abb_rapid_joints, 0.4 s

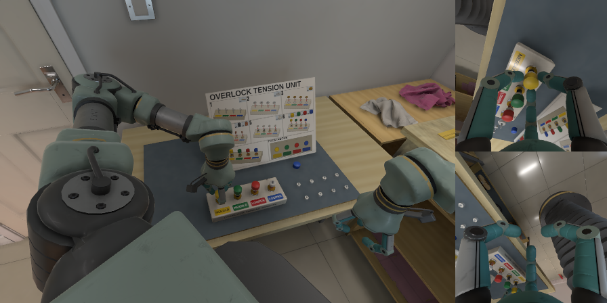R joints 89 12 -103 96 -120 92 50, 464 1 137, 0 0 -100, -99 -12 0, 36, tips 0 -26 132, 23 13 133, -23 13 133. L joints 63 76 -87 134 -139 93 154, 307 344 94, 0 0 -100, -51 86 0, 29, tips 0 21 147, 20 -11 147, -20 -12 146. Torso joints 389. Base. Head 47 46. Camera 80 61 664, 47 50 -73, 73 -68 0
T_ROB_R: MoveAbsJ [88.9,12.4,-102.9,96.4,-120.4,91.9,50.4], vmax, fine, tool0;
T_ROB_R: g_MoveTo 36.4;
T_ROB_R: Set_thumb [0.0,-26.2,132.5];
T_ROB_R: Set_index [22.9,12.8,132.6];
T_ROB_R: Set_middle [-22.7,13.1,132.7];
T_ROB_L: MoveAbsJ [62.9,75.8,-87.3,134.3,-139.5,93.2,153.6], vmax, fine, tool0;
T_ROB_L: g_MoveTo 29.1;
T_ROB_L: Set_thumb [0.0,21.4,146.8];
T_ROB_L: Set_index [19.5,-11.4,146.6];
T_ROB_L: Set_middle [-20.5,-11.7,146.3];
Set_torso [389.1];
Set_base [0.0,0.0,0.0];
Set_head [46.9,46.5];

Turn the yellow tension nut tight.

T_ROB_R: Set_index [22.8,12.2,132.5];
T_ROB_R: Set_middle [-23.0,13.4,132.6];
T_ROB_L: MoveAbsJ [60.5,75.8,-84.8,134.1,-139.8,93.6,167.9], vmax, fine, tool0;
T_ROB_L: g_MoveTo 9.6;
T_ROB_L: Set_thumb [0.0,17.7,146.1];
T_ROB_L: Set_index [16.9,-9.4,145.7];
T_ROB_L: Set_middle [-18.7,-10.0,146.4];
Set_base [0.1,0.0,0.0];
